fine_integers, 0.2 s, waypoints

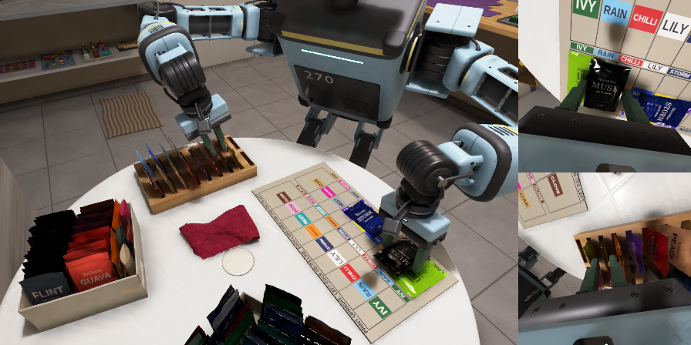R 512 -146 101, -23 12 -97, 85 -47 -26, 19. L 527 321 28, 6 12 -99, -48 -87 -14, 63. Base. Camera 991 267 570, -64 -39 -66, -52 85 0
51169,-14626,10137,-25048,-14794,2018,1926,52696,32116,2792,-29107,7539,-404,6343,0,0,0

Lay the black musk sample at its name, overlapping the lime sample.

50852,-14456,8937,-25051,-14779,2011,626,52783,32163,2292,-29106,7546,-404,7843,14,10,3
